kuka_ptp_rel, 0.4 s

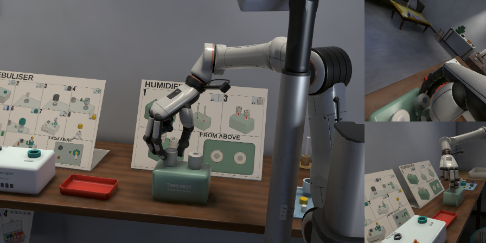R joints -31 10 93 11 88 -115, 424 376 136, -1 -2 -100, -36 93 -1, 30, tips 20 39 176, 34 90 177, 9 90 177, -14 57 84, -30 57 76. Torso joints 281. Camera -992 379 688, 95 -2 -31, -1 -100 5

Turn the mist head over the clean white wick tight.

PTP_REL {A1 -3.43, A2 -10.34, A3 11.60, A4 1.71, A5 -25.09, A6 39.16}
GRIP(15.2)
SET_ring({ring_x -0.7, ring_y 2.1, ring_z -2.9})
SET_little({little_x -0.8, little_y 1.5, little_z -2.8})
